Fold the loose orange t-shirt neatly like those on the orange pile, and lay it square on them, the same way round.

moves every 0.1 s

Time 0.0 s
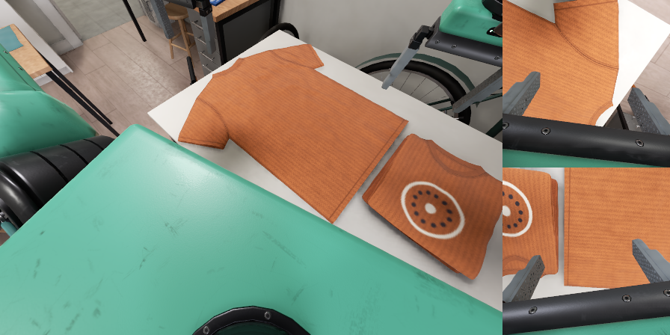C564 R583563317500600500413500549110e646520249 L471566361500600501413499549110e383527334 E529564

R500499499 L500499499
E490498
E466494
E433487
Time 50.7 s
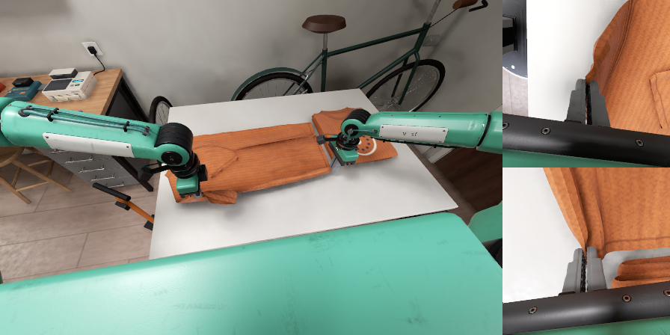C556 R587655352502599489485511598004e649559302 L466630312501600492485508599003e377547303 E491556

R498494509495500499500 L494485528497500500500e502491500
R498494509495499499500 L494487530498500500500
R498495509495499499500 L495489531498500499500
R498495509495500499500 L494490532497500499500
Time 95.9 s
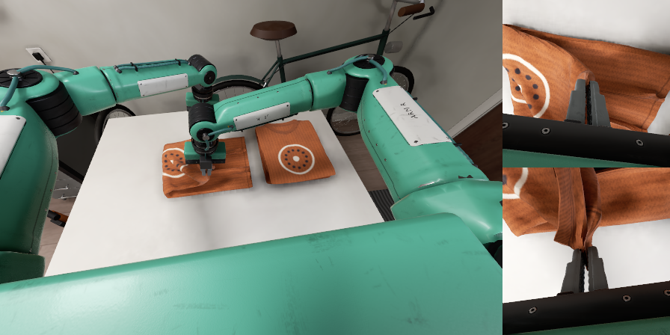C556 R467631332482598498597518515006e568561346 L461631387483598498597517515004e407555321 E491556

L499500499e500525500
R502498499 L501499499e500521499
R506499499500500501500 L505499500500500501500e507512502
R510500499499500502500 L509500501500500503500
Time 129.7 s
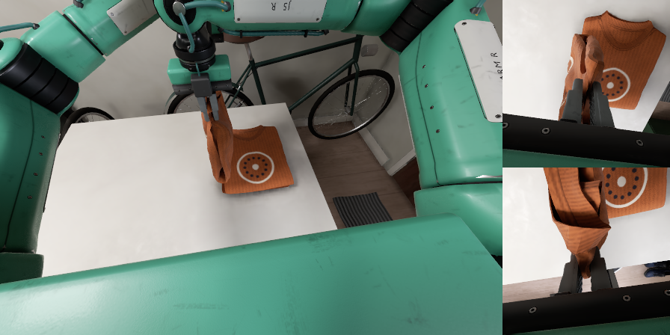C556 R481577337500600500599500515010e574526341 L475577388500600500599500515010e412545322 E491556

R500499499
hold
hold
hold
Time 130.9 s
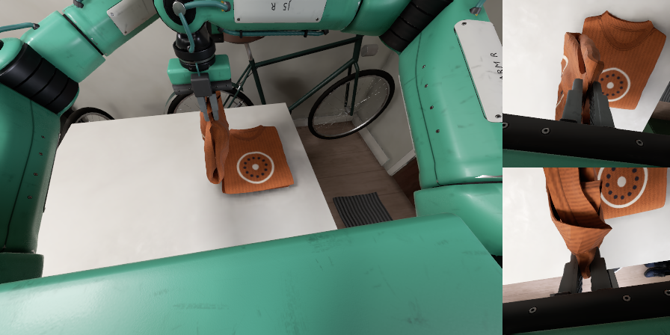C556 R481577337500600500599500515010e574526341 L475577388500600500599500515010e412545322 E491556

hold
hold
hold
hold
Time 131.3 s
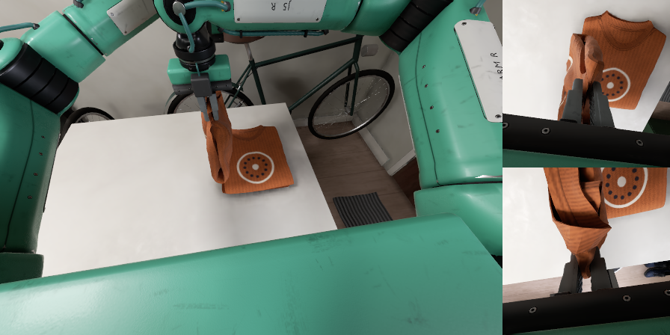C556 R481577337500600500599500515010e574526341 L475577388500600500599500515010e412545322 E491556

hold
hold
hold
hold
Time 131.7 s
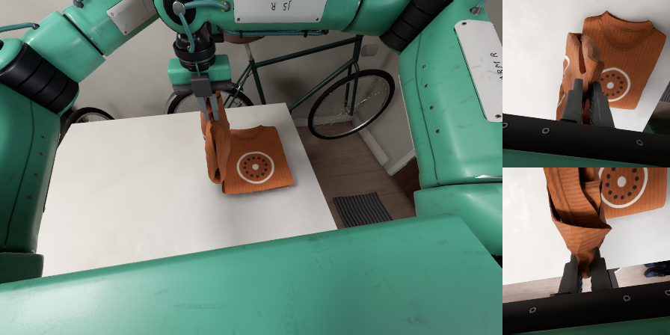C556 R481577337500600500599500515010e574526341 L475577388500600500599500515010e412545322 E491556

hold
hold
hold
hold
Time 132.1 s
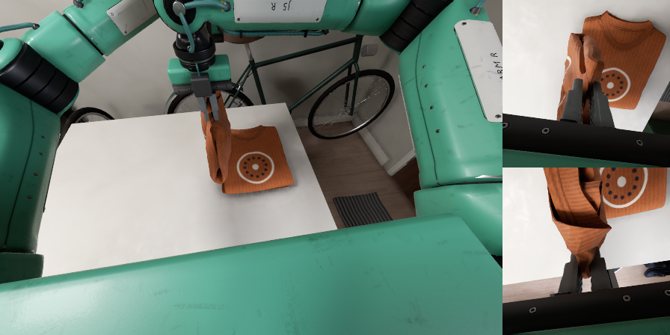C556 R481577337500600500599500515010e574526341 L475577388500600500599500515010e412545322 E491556

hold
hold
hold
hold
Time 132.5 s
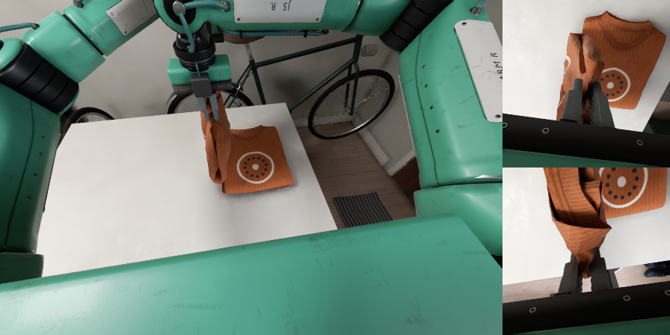C556 R481577337500600500599500515010e574526341 L475577388500600500599500515010e412545322 E491556

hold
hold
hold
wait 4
R503499498500499500500 L500499497500498500500
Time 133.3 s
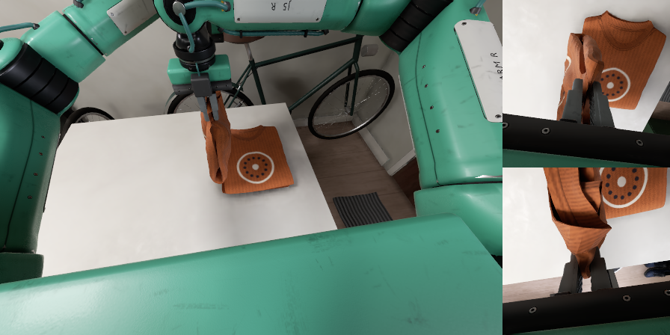C556 R481577337500600500599500515010e574526341 L475577388500600500599500515010e412545322 E491556

R507499497500497500500 L500499495500496500500e500495500
R509499496500495500500 L500499494500496500500e497493498
R510499495500494500500 L500498494500495500500e498492498
R511500495500494500500 L500499493500494500500
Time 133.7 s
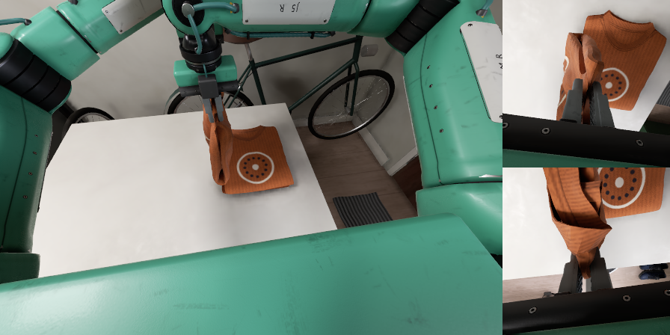C556 R484577336500600500598500522010e577527341 L475577386500600500598500521010e410542321 E491556

R513500495500493500500 L500499492500493500500
R515499495500492500500 L500499491500492500500
R516499494500491500500 L500499490500491500500
R517499494500490500500 L500499489500490500500
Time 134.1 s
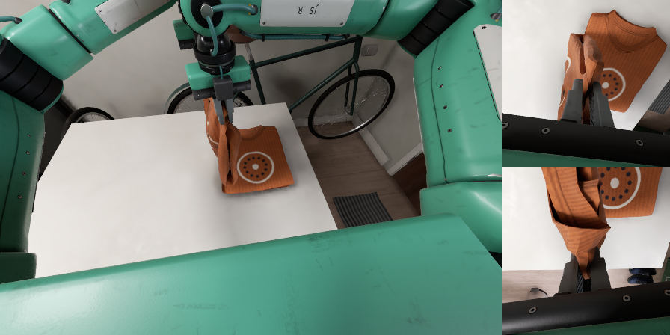C556 R491577335500600500594500533010e583528340 L475577383500600500595500533010e408542320 E491556

R518499495499490500500 L500499488500489500500
R519499495499489500500 L500500487500489500500
R519500495500488500500 L500500487500489500500
R520500495500488500500 L501499485500488500500
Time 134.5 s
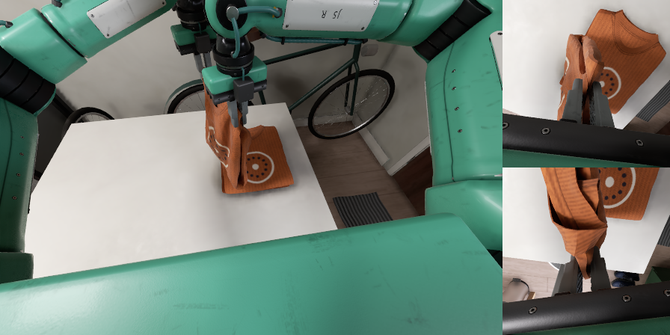C556 R499577333500600500588500548010e591530339 L475577378500600500588500548010e404543319 E491556

R520499496500488500500 L501499484500487500500
R521499496500487500500 L501499483500486500500
R522500496500486499500 L502499482500486500500
R522500497500486499500 L503500480500487500500e494497497
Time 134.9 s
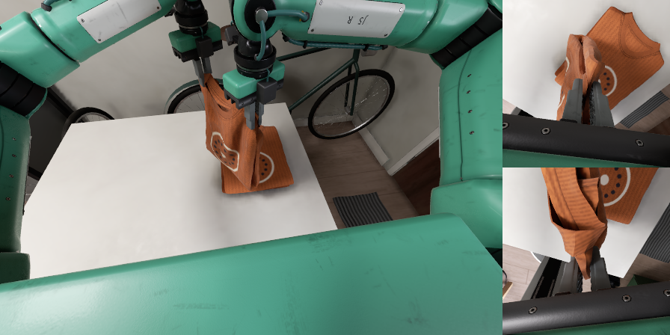C556 R508578332500600500577500564010e600533337 L475577371500600501577500564010e401543317 E491556

R521499498500486500500 L503500480499486500500
R520499498500485500500 L503499479500486500500
R520500499500485500500 L504499479500486500500
R520500499499486500500 L504499478500485500500
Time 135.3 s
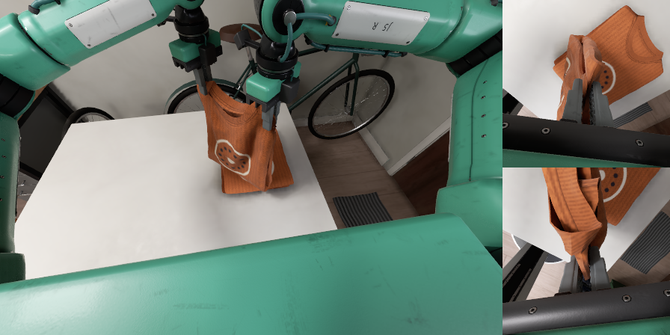C556 R517578332500600500561500579009e609536334 L477578363500600500561500579010e397542316 E491556

R520500499499486500500e520504491 L505499478500485500500
R519499500500485500500e518503491 L505499478500486500500
R517499501501486500500e518506492 L506499477499486500500
R516500501500486500500 L506500477499486500500
